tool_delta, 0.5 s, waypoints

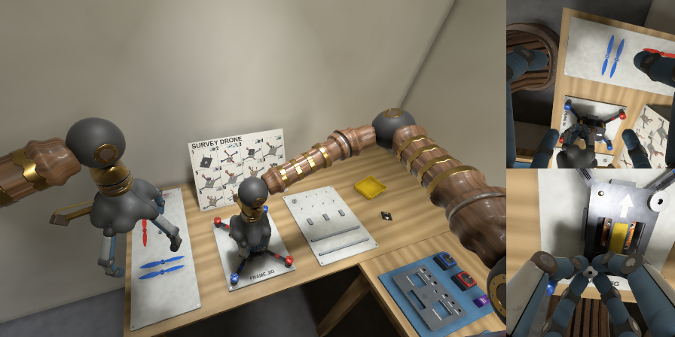R 28 766 433, 0 100 0, 95 0 -31, 15, tips 0 -18 179, 17 -1 179, 1 17 179, -18 0 178. L -241 532 318, 0 100 0, -97 0 23, 150, tips 0 85 179, 85 0 179, 0 -85 179, -85 0 179. Base. Camera 852, 4 68 74, 100 -6 0

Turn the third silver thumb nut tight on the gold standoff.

R500500501499500612485t500509495i487501493m498490494r510498494 L500500500500500500501t500500500i500500500m500500500r500500500 B500500500
